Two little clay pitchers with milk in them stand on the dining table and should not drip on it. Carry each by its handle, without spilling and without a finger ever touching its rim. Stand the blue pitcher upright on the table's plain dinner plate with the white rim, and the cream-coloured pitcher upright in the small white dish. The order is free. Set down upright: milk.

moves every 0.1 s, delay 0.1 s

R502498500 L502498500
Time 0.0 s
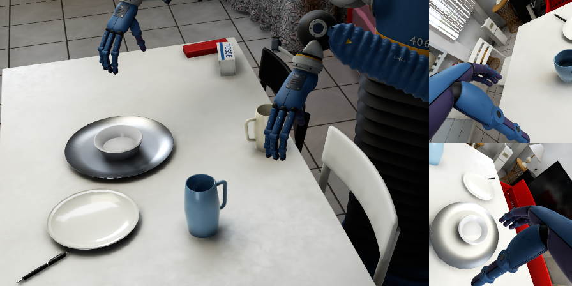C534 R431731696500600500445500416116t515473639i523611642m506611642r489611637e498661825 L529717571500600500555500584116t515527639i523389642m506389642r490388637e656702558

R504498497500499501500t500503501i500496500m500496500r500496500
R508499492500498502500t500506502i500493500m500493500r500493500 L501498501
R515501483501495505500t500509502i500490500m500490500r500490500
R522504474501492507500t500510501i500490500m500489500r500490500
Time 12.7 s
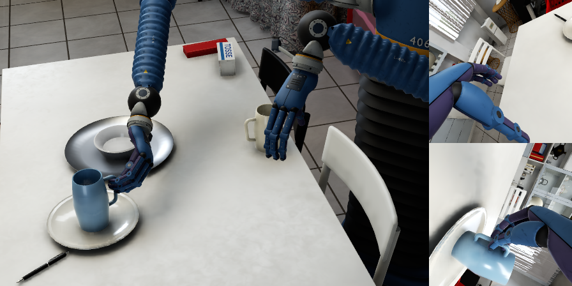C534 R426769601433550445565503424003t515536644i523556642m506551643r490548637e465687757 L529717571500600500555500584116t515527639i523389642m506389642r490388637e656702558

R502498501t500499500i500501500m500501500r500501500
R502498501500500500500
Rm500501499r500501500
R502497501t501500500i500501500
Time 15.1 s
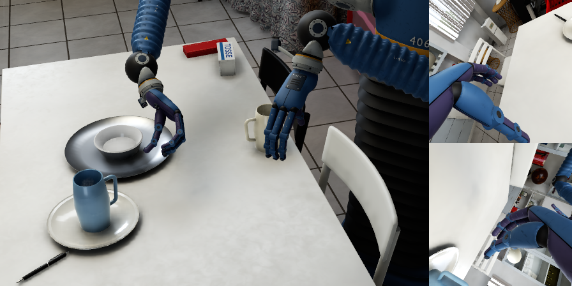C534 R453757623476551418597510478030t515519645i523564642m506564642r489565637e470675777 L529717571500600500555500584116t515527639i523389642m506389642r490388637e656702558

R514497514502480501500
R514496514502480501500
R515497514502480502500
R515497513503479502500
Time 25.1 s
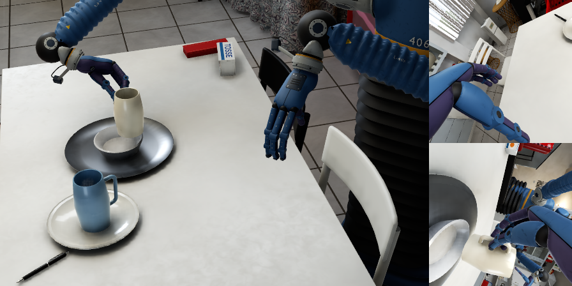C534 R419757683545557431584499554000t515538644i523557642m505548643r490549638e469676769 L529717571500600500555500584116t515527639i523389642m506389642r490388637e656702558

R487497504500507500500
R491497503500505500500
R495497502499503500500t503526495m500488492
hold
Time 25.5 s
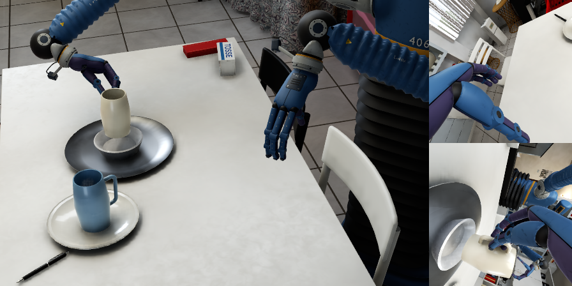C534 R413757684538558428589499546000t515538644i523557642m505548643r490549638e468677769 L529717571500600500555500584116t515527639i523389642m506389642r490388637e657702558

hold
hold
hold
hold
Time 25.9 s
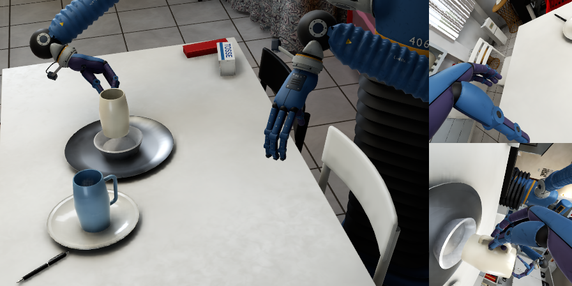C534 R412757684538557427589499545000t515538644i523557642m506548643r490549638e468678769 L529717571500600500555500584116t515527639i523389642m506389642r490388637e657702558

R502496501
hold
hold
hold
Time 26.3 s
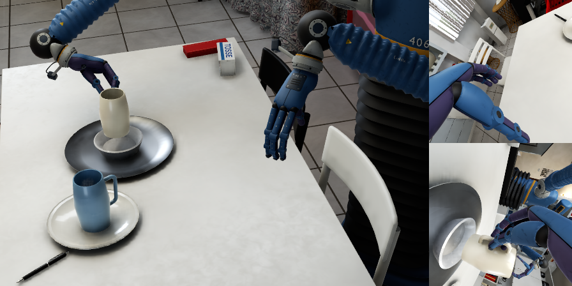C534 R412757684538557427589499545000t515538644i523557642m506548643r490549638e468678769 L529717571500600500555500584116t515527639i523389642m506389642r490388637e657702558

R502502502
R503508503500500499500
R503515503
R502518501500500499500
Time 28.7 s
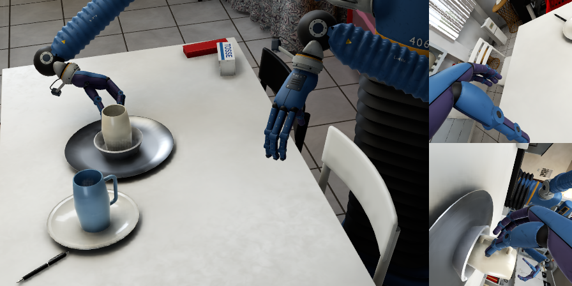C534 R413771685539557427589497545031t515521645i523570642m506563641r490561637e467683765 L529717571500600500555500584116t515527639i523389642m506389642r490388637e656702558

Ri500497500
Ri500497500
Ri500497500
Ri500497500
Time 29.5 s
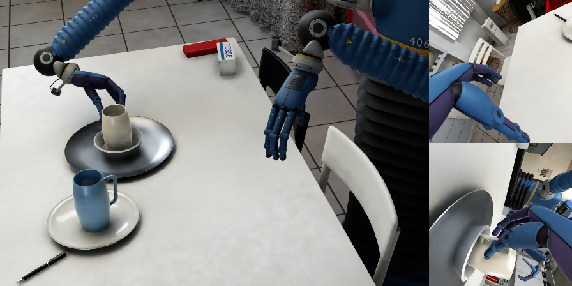C534 R413771685539557427589497545031t515519645i523564642m506564642r490565637e467683765 L529717571500600500555500584116t515527639i523389642m506389642r490388637e656702558

R498492506t500491499i500508500m500508501r500508500
R495486513t500489499i500511500m500511501r500511500
R492480519500501501500t500488499i500511500m500511500r500511500
R490472523500504500500t500489499i500511500m500511500r500511500
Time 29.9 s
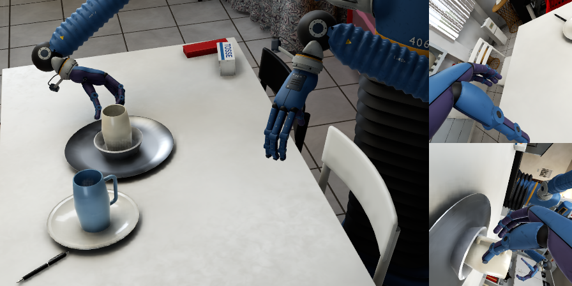C534 R411767688538557427589498545050t515509644i523574642m506574643r490575637e467683767 L529717571500600500555500584116t515527639i523389642m506389642r490388637e656702558

R489464527501508500500t500489498i500511500m500511500r500511500
R490459527500511500500t500489498i500511500m500511500r500511500
R493459524500513500500t500489499i500511500m500511500r500510500e509503541 L501498501
R496464518500513500500t500490501i500511500m500510500r500510500
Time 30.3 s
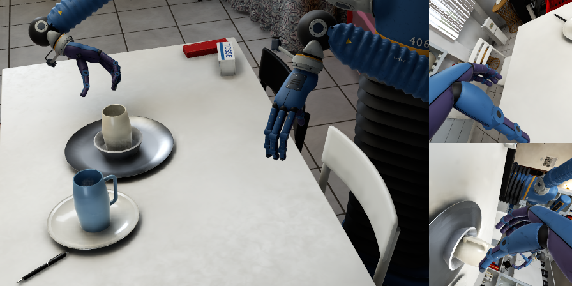C534 R405753699529557423594498534078t515495642i523588642m506588643r490589638e470680780 L529717571500600500555500584116t515527639i523389642m506389642r490388637e656702558

R498472512500510500500t500489500i500511500m500510500r500510500
R499481507500507500500t500488498i500510500m500511500r500511500
Rt500488497i500510500m500511500r500511500 L502499499
R502496502t500489496i500510499m500511499r500511500
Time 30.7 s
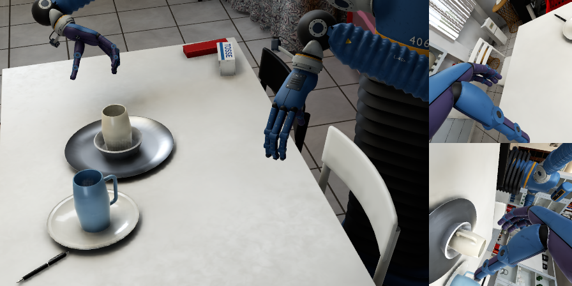C534 R403744703518558420598498521106t515481642i523602643m506602643r490603638e474682794 L529717571500600500555500584116t515527639i523389642m506389642r490388637e656702558

hold
Ri500504500
Rm500501500
L501498501
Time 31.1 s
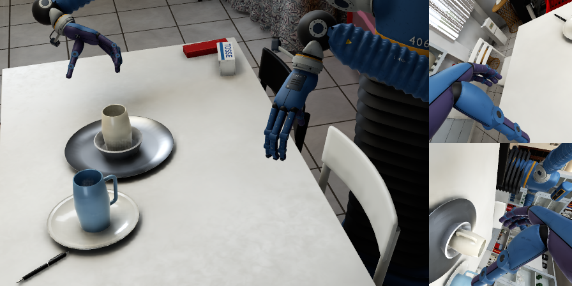C534 R403744703518558420598498521116t515473639i523611642m506611642r490612638e474683795 L529717571500600500555500584116t515527639i523389642m506389642r490388637e657702558

R502497501
R502497501
L502498500
hold
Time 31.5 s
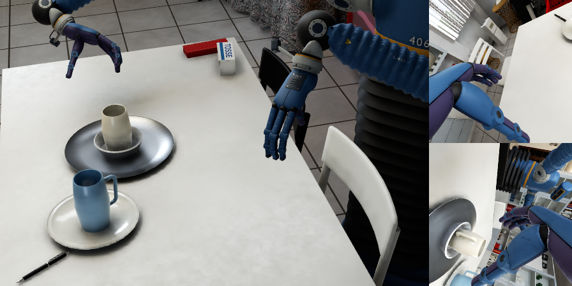C534 R403744703518557420598498521116t515473639i523611642m506611642r490612638e474683795 L529717571500600500555500584116t515527639i523389642m506389642r490388637e656702558

hold
hold
hold
hold
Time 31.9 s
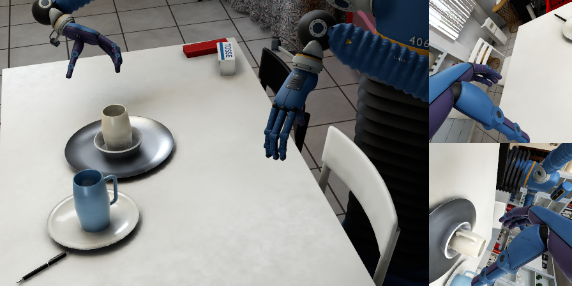C534 R403744703518557420598498521116t515473639i523611642m506611642r490612638e474683795 L529717571500600500555500584116t515527639i523389642m506389642r490388637e656702558

hold
hold
hold
hold
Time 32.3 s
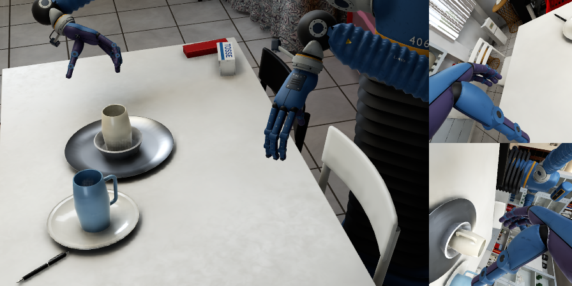C534 R403744703518557420598498521116t515473639i523611642m506611642r490612638e474683795 L529717571500600500555500584116t515527639i523389642m506389642r490388637e656702558

hold
hold
hold
hold
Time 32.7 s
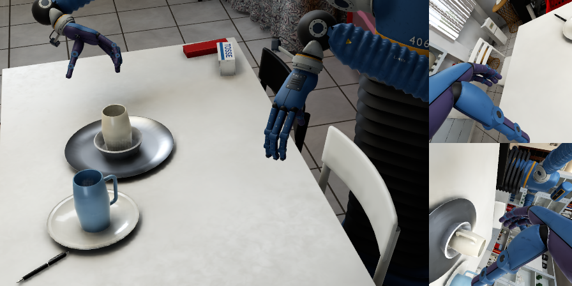C534 R403744703518557420598498521116t515473639i523611642m506611642r490612638e474683795 L529717571500600500555500584116t515527639i523389642m506389642r490388637e656702558

hold
hold
hold
hold
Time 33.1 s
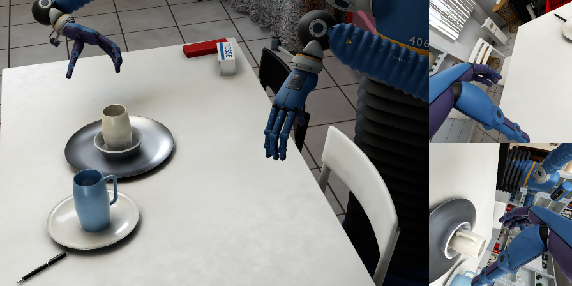C534 R403744703518557420598498521116t515473639i523611642m506611642r490612638e474683795 L529717571500600500555500584116t515527639i523389642m506389642r490388637e656702558

hold
hold
hold
hold
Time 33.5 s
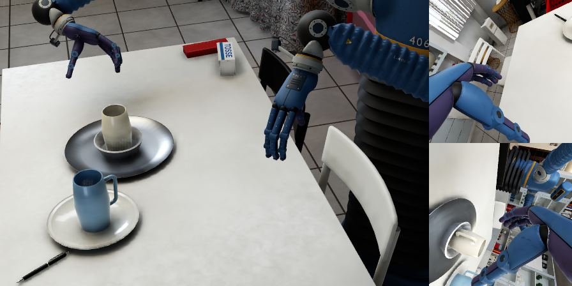C534 R403744703518557420598498521116t515473639i523611642m506611642r490612638e474683795 L529717571500600500555500584116t515527639i523389642m506389642r490388637e656702558

hold
hold
hold
hold
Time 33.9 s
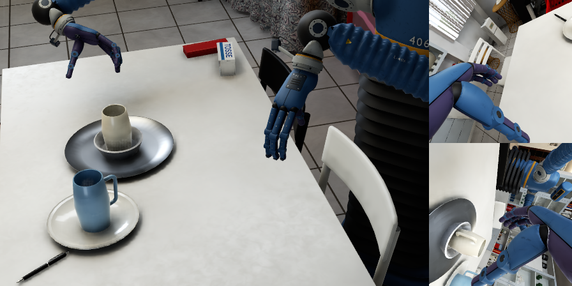C534 R403744703518557420598498521116t515473639i523611642m506611642r490612638e474683795 L529717571500600500555500584116t515527639i523389642m506389642r490388637e656702558

hold
hold
hold
hold
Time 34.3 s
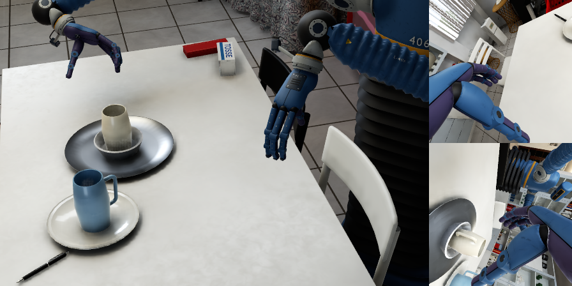C534 R403744703518557420598498521116t515473639i523611642m506611642r490612638e474683795 L529717571500600500555500584116t515527639i523389642m506389642r490388637e656702558

done
